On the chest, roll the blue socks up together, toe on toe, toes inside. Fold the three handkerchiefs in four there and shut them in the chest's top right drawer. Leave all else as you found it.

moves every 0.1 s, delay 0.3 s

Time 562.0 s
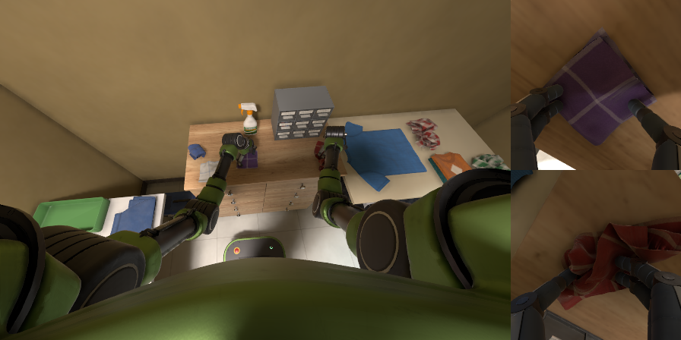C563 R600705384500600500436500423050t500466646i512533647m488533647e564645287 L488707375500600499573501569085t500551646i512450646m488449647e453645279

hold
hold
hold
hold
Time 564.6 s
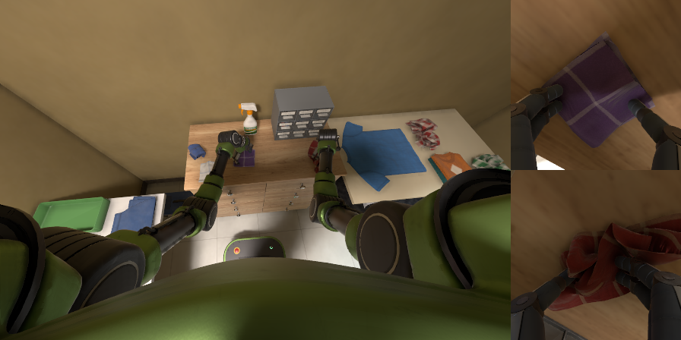C563 R590708383500600500442500419050t500466646i512532647m488533646e561647284 L483707379500600500572500570085t500551646i512450646m488449646e452644282

R470501494500494500500 L483501509
R470501494500494500500t500501500 L483501510501499500500m500502500
R469501493500494500500i500503501 L483501510501499500500i500501499
R469501493500494500500 L483501510
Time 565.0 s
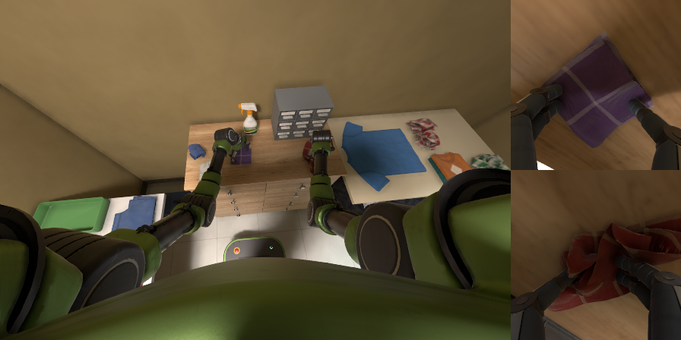C563 R582708382500600500447500415050t500466646i512532647m488533646e559648281 L478707382500600500571500570085t500551646i512449647m488449647e451643285

R469501493500494500500 L484501510
R469501493500493500500 L484501510
R468501492501493500500 L484501510i500499500
R468501492501493500500t500500499 L484501510501499499500
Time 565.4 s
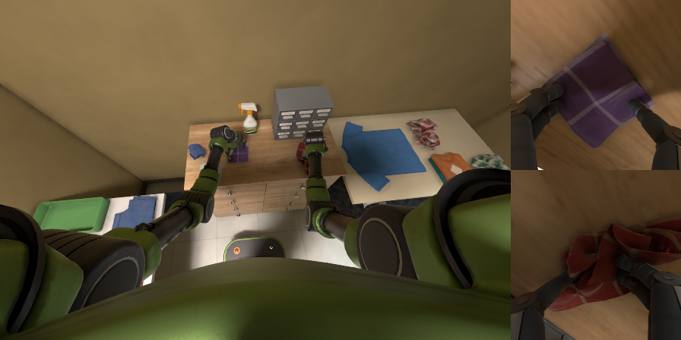C563 R573708380500600500453500412050t500466646i512533647m488533646e556649278 L473707385500600500570500571084t500551646i512450646m488450646e450641288

R468501492500493500500i500502500 L484501510
R468501492500493500500t500499500 L484501510
R468501492500493500500 L485501510m500500501
R468501492500493500500 L485501509
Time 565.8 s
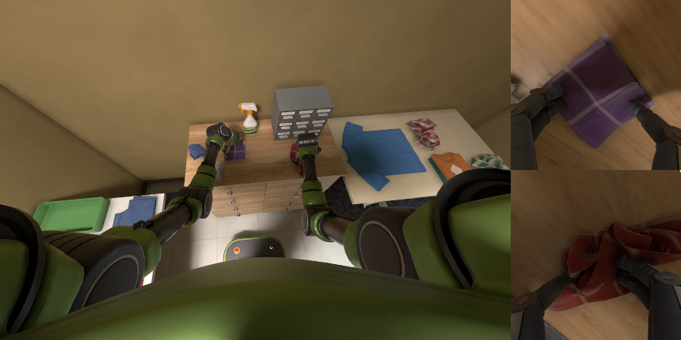C563 R564708379500600500459500409050t500466646i512533647m488533647e554650275 L469707388500600500570500571084t500551646i512450646m488450646e448640291

R468501491500494500500 L486501509
R468501491500494500500 L486501509501499500500
R468501491501493501500 L486501509
R469501491501493501500t500501500 L487501510
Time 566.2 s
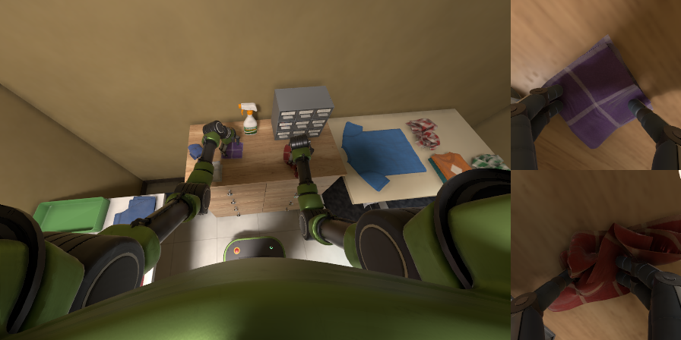C563 R555708377500600500466500406051t500466645i512533647m488533646e552651273 L465707392500600500569500572085t500551646i512450646m488449647e447637294

R470501491500493501500 L487501510
R470501491500494500500 L488501510
R470501490500494500500 L488501509m500502500
R471501490500494500500 L489501509
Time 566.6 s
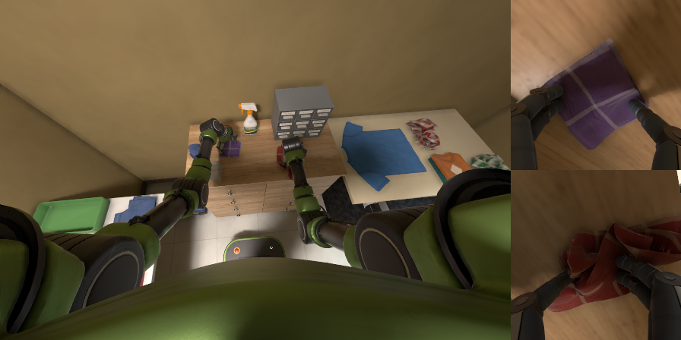C563 R544708374500600500473500404051t500466645i512533647m488533646e551651271 L461707395500600500569500573085t500551646i512450646m488449647e445635297

R472501490500494500500 L489501509
R473501490500494500500i500501500 L490501509501499500500
R473501490501494500500m500500501 L490501508
R474502490501494500500 L491500508
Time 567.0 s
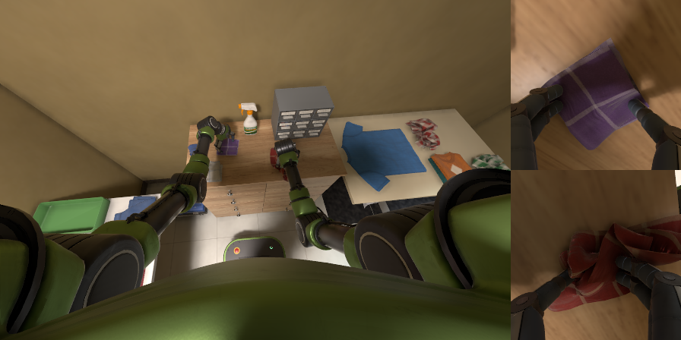C563 R534708371500600500480500402050t500466645i512534647m488533646e549652269 L457707398500600500569500573085t500551646i512450646m488449647e444632301

R474501490500495501500 L491501508
R475501490500495501500i500501501 L492501508
R476501490500495501500t500500501 L492501508
R477501491500495500500 L493501507
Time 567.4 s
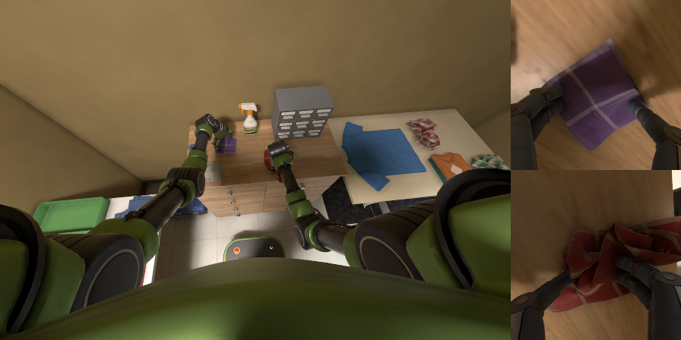C563 R526708369501600500487500401050t500466645i512533646m488532647e548652268 L454707401500600500568500573085t500551646i512450646m488450646e443629305

R478502491500495500500m500502500 L493501507
R481502492 L494501505
Rt500500499
hold
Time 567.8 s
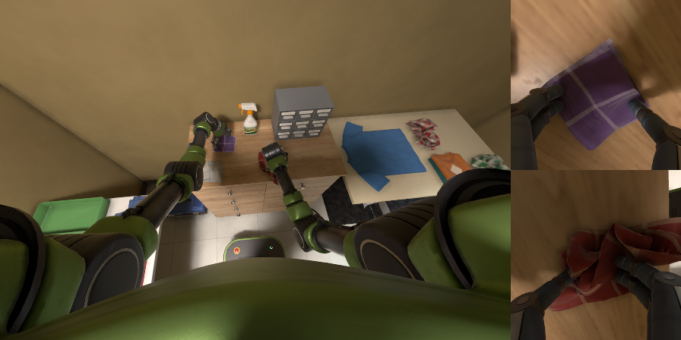C563 R519708366500600500492500400050t500466646i512533647m488532647e547652267 L452707404500600500568500574085t500551646i512450646m488449646e442625309

hold
Ri500501500
hold
Ri500501500
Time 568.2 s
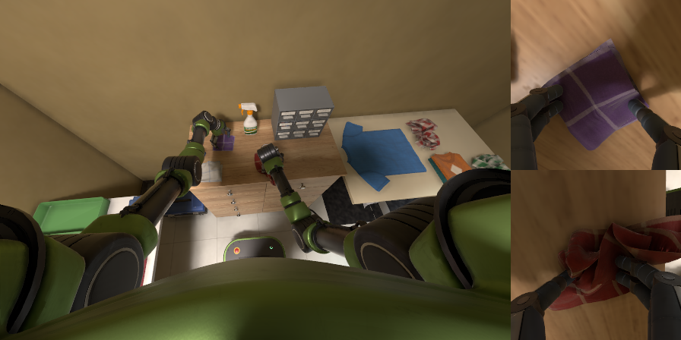C563 R514708364500600500495500400050t500466645i512533647m488533647e546652267 L451707406500600500568500574085t500551646i512450646m488449646e441622311

R500492499t500505500i500495500m500495500 L499494499
R500477499501499500500 L500483499
R501464498502499500500t500501500i500499500m500499500 L500473498501499500500
R502460497504499500500t500509498i500493499m500493499 L501467496
R504465492507499500500t500517495i500487497m500487497 L501467493501499499500m500499500
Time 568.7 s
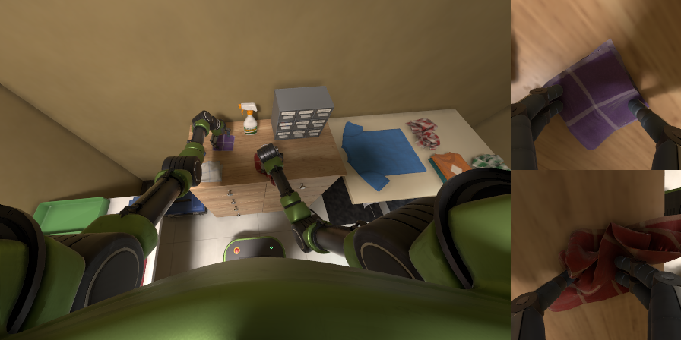C563 R514707364500600500495500400048t500467645i512532646m488532647e546652266 L451707406500600500568500574085t500551646i512450646m488450646e441623311

R506473488512498500500t500500501i500499500m500499500 L502470490501499499500
R508480483517498500500t500494502 L503474486501498498500
R510484477520498500500 L505476482502498498500
R511487471522497500500 L507479477502498498500
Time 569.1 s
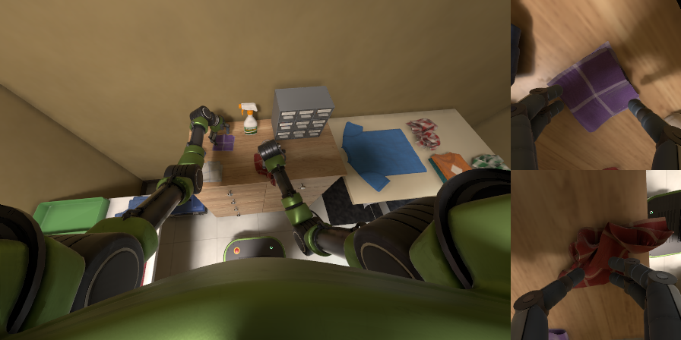C563 R515697363500600503496503400030t500477643i512524646m488524646e547652264 L451699405500600501567499574084t500551646i512450646m488451647e442628306

R512488466523497500500 L509480473502498498500
R513491463523497500500 L510483470502498498500
R514494463524497500500 L511485469502497498500
R514498462524497500500 L513488468502497498500
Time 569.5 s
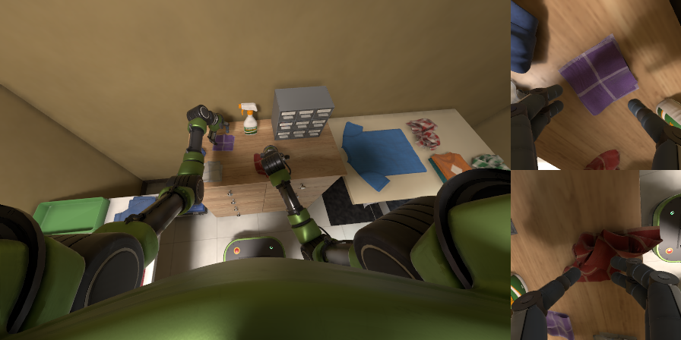C563 R518690356500597526499526403039t500471645i512527646m488527647e553654250 L452690400503600503565496575084t500551646i512450646m488450647e442634299

R513504461524497500500 L515490467502497498500
R512510460523497500500 L518492466503498498500
R512516459523498501500 L520494465503498498500
R511521460523498501500 L522495465503498498500
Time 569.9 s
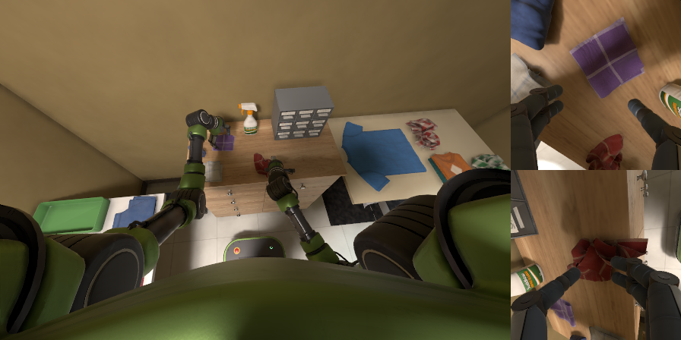C563 R522688346499587550501550413039t500471645i512527646m488527647e564651230 L456686391505600506563493577084t500551646i512450646m488450647e443641289

R510524464523497501500 L524495465502497498500
R507525471523497501500 L525496467502497498500
R505524480523497502500 L525498469502497498500
R502524489522498502500 L524500473
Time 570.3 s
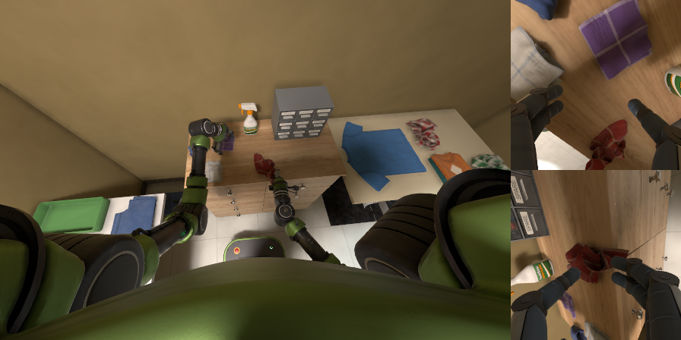C563 R526694334498572569503569428039t500471645i512527646m488528647e577645217 L462684380506599510561489578084t500551646i512450646m488450647e444647278

R501525495521498502500 L523503476501498499500
R499526498520499502500 L521505479500497499500
R499528500519499501500 L521506481
R499524501516499501500 L518506485
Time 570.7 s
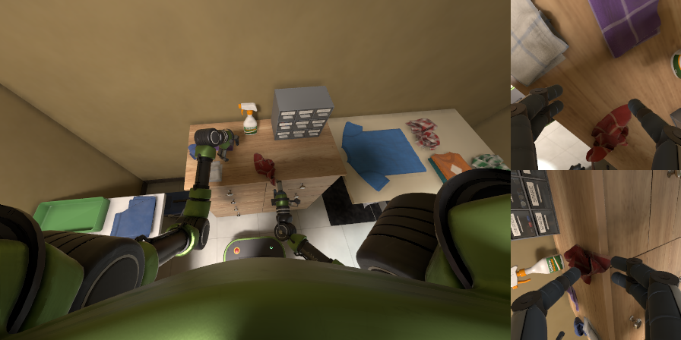C563 R528701328496554584503584446039t500471645i512527646m488528647e584643218 L470683371508599512558486580084t500551646i512450646m488450647e446650268

L512504490500499500500
R499507501
hold
hold
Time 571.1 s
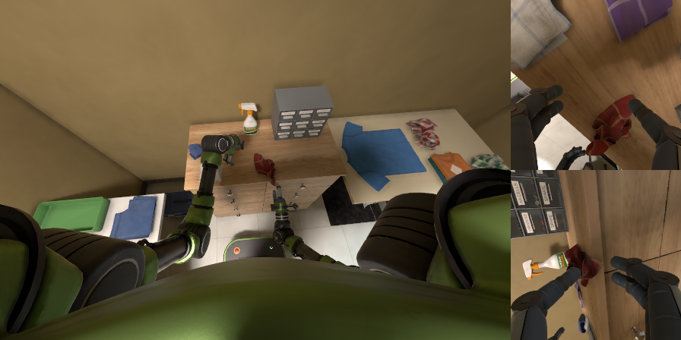C563 R528709329494536593503593464039t500471645i512527646m488528647e578647226 L476685365508599512556486581084t500551646i512450646m488450647e447652262

hold
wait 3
R501500499
hold
hold
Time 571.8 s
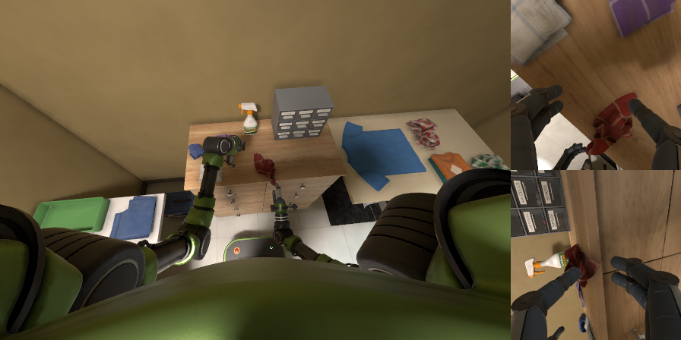C563 R528710329494534594503594466039t500471645i512527646m488528647e576648227 L477685365508599512556486582084t500551646i512450646m488450647e447652261

hold
R498503501t500503500i500497500m500497500
R496506504t500505500i500496500m500495500
R495507509t500505500i500496500
R496506512t500505500i500496500m500495500
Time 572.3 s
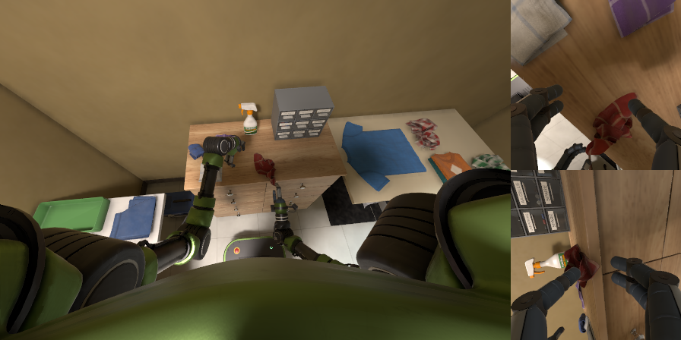C563 R528711329494534594503594466039t500471645i512527646m488527647e576648227 L477685365508599512556486582084t500551646i512450646m488450647e447652261

R497504514t500505500i500496500m500495500
R498502514t500505500i500496500m500495500
R498501514t500505500i500496500m500495500
R498500512t500505500i500496500m500495500
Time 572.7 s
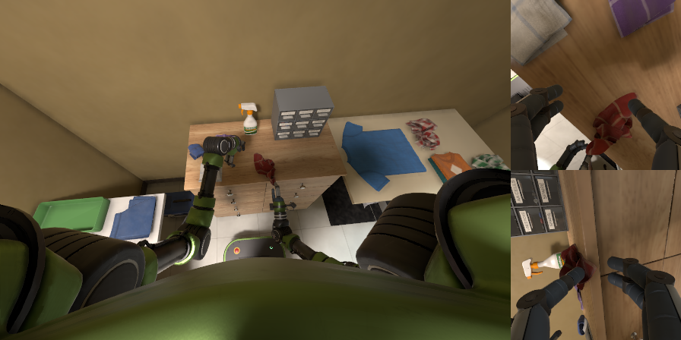C563 R527713332494534594503594466028t500477645i512523646m488522647e573650229 L477685365508599512556486582084t500551646i512450646m488450647e447652261

R499499508t500505500i500496500m500495500
R499498505t500505500i500496500m500495500
Rt500505500i500496500m500495500
R500498501t500505500i500496500m500495500
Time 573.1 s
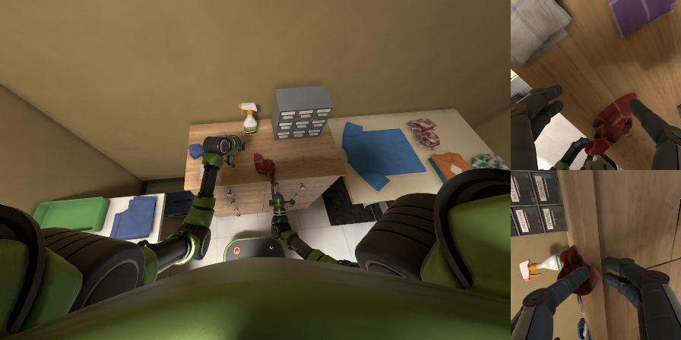C563 R526713337494534594503594466016t500484645i512518646m488516647e569651230 L477685365508599512556486582084t500551646i512450646m488450647e447652261

R500498500t500505500i500496500m500495500
Rt500505500i500496500m500495500
R500499499t500506500i500496501m500495500
R500499499t500501499i500496500m500494499
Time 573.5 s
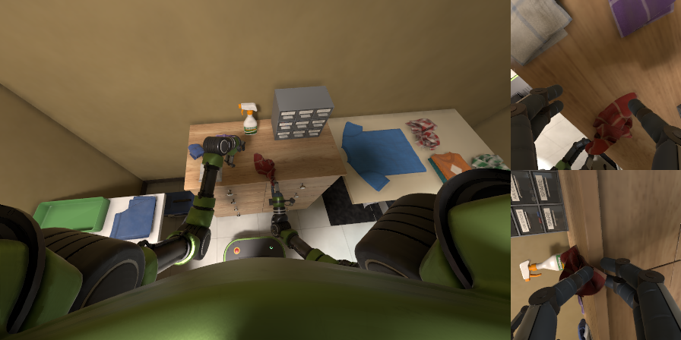C563 R526713338494534594503594466006t500488646i512513646m488510647e569651230 L477685365508599512556486582084t500551646i512450646m488450647e447652261

Ri500495500m500493499
Ri500494500m500492499
Ri500495500
Ri500494500
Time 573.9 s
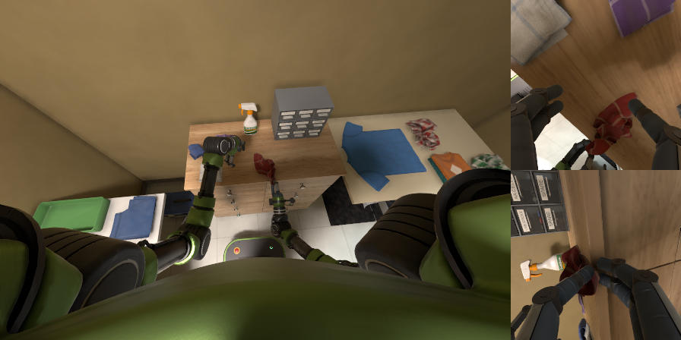C563 R526712338494534594503594466002t500489647i512509647m488507648e569651230 L477685365508599512556486582084t500551646i512450646m488450647e447652261

Rt500505498i500497498m500495497
Rt500513494i500492495m500489494
Rt500520490i500487493m500484492
Rt500521489i500487493m500482491
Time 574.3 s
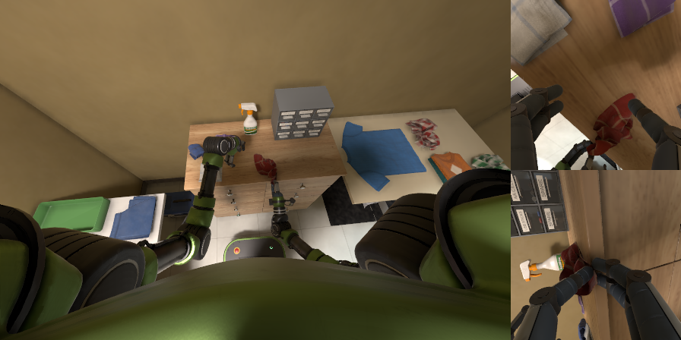C563 R526712337494534594503594466000t500488646i512503647m488503648e569651230 L477685365508599512556486582084t500551646i512450646m488450647e447652261

Rm500483491
hold
R500498499
R500489498497500500500
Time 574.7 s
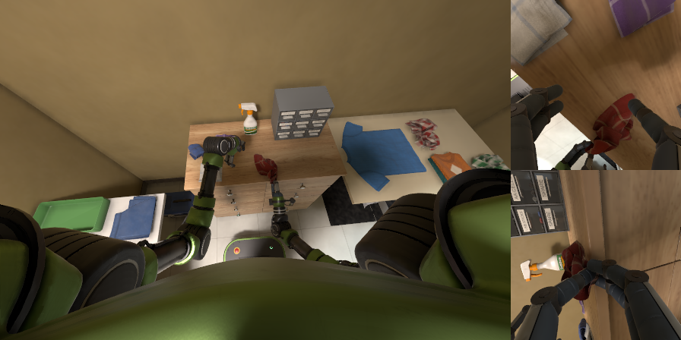C563 R526712338494534594503594466000t500492644i512498644m488502647e569651230 L477685365508599512556486582084t500551646i512450646m488450647e447652261

R500477497494500500500
R500466499490500499500
R499460501488500499500
R498456506487500499500
R497454511486500499500
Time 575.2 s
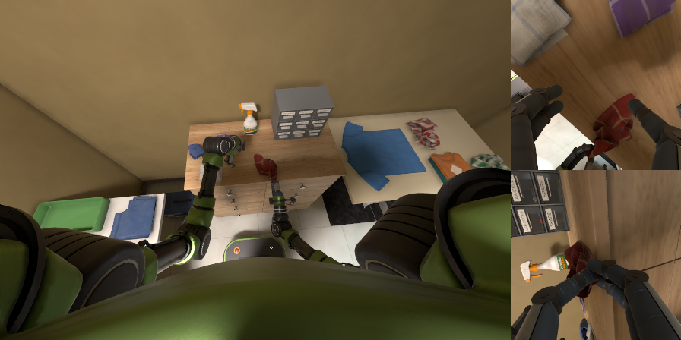C563 R526709337494537593503593463000t500493644i512498644m488501646e571650227 L477685365508599512556486582084t500551646i512450646m488450647e447652261

R496453516486500499500
R495451519485500499500
R494450520486500499500
R494448519486499499500
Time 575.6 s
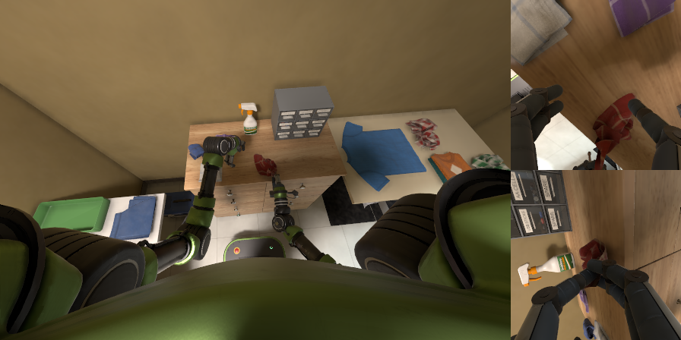C563 R526696340495551586503586449000t500493644i512498644m488501646e575646220 L477685365508599512556486582084t500551646i512450646m488450647e447652261

R494448517488499499500
R494449516489499500500
R493451515489499500500
R493453515489499499500
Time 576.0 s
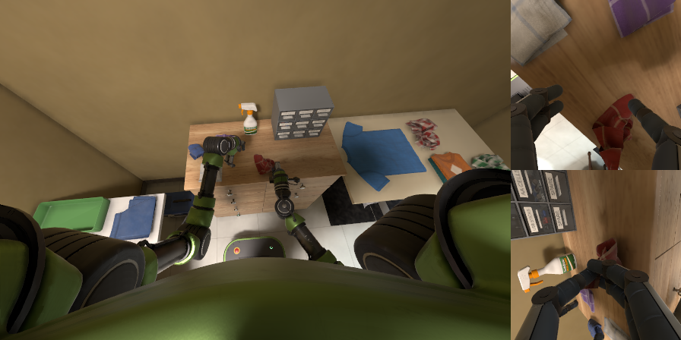C563 R525681346496564577504577436000t500493644i512498644m488501646e573647218 L477685365508599512556486582084t500551646i512450646m488450647e447652261

R493455514489499499500
R493457513490499499500
R494460511491499499500
R494463510492499499500
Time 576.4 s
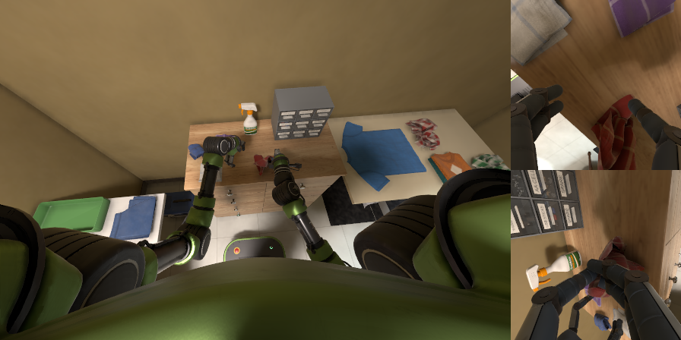C563 R524667350496572570503570428000t500493644i512498644m488501646e568649224 L477685365508599512556486582084t500551646i512450646m488450647e447652261

R496474506494499499500
R497485503
hold
hold
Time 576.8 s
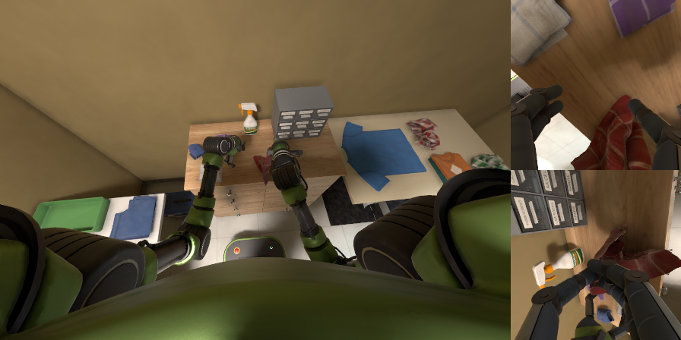C563 R522653355496579561505561421000t500493644i512498644m488501646e561652234 L477685365508599512556486582084t500551646i512450646m488450647e447652261

hold
hold
hold
hold
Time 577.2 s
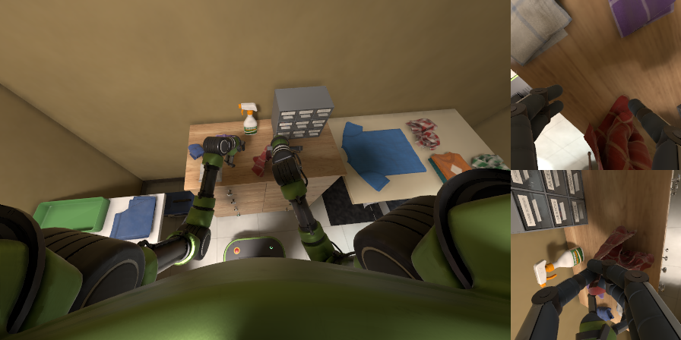C563 R521651355496580559505559420000t500493644i512498644m488501646e559653238 L477685365508599512556486582084t500551646i512450646m488450647e447652261

hold
hold
hold
hold
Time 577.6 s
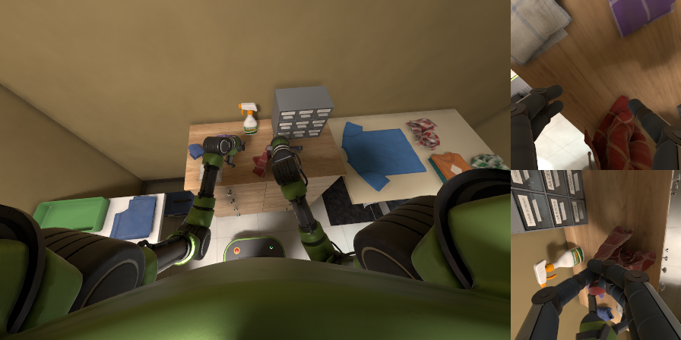C563 R521651355496580559505559420000t500493644i512498644m488501646e559653238 L477685365508599512556486582084t500551646i512450646m488450647e447652261

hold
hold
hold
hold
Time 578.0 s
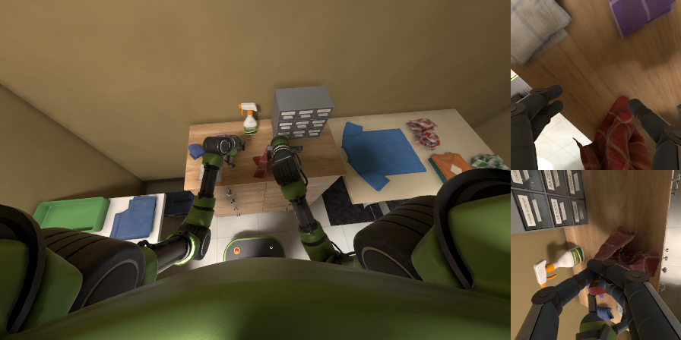C563 R521651355496580559505559420000t500493644i512498644m488501646e559653238 L477685365508599512556486582084t500551646i512450646m488450647e447652261

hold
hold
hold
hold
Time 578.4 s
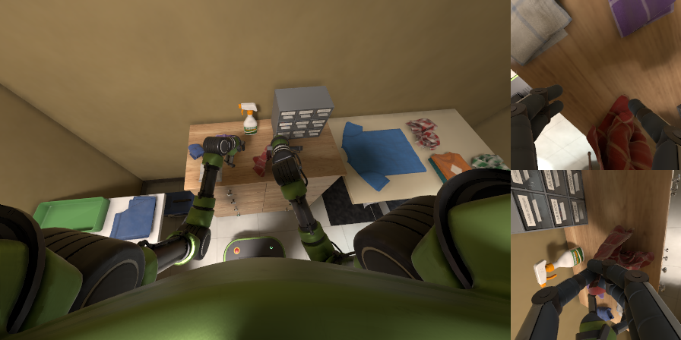C563 R521651355496580559505559420000t500493644i512498644m488501646e559653238 L477685365508599512556486582084t500551646i512450646m488450647e447652261

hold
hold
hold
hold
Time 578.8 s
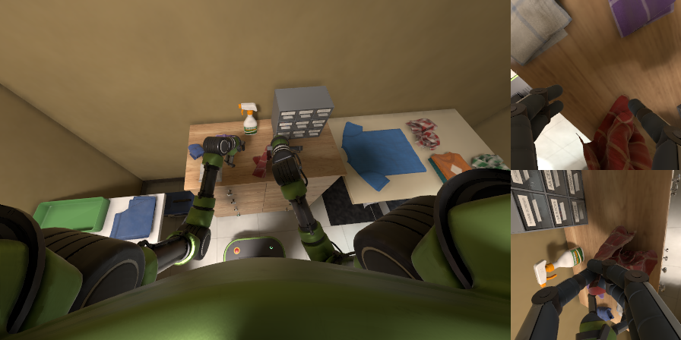C563 R521651355496580559505559420000t500493644i512498644m488501646e559653238 L477685365508599512556486582084t500551646i512450646m488450647e447652261

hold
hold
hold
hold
